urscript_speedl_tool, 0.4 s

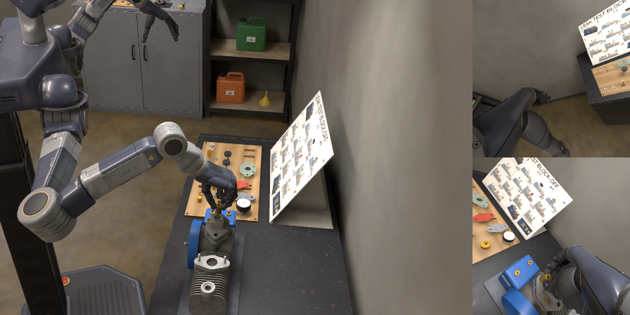R -13 706 869, 3 100 -2, 96 -2 27, 7, tips 15 33 125, 23 56 126, 6 55 126, -10 43 57, -22 41 51. L -258 528 1593, 0 100 0, -95 0 -32, 96, tips 15 12 123, 21 -106 124, 4 -106 125, -13 -107 122, -28 -104 102. Base. Camera 887, 2 55 84, 100 -4 0

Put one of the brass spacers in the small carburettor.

speedl(in_tool([0.001, 0.001, 0.007, -0.01, 0.02, 0.00]), a=5) # right
rq_move(255) # right
set_thumb([0.000, 0.000, 0.000]) # right
set_index([0.000, 0.000, 0.000]) # right
set_middle([0.000, 0.000, 0.000]) # right
set_ring([0.000, 0.000, 0.000]) # right
set_little([0.000, 0.000, 0.000]) # right
speedl(in_tool([0.000, 0.000, 0.000, 0.00, 0.00, 0.00]), a=5) # left
rq_move(0) # left
set_thumb([0.000, 0.000, 0.000]) # left
set_index([0.000, 0.000, 0.000]) # left
set_middle([0.000, 0.000, 0.000]) # left
set_ring([0.000, 0.000, 0.000]) # left
set_little([0.000, 0.000, 0.000]) # left
set_base([0.000, 0.000, 0.000])
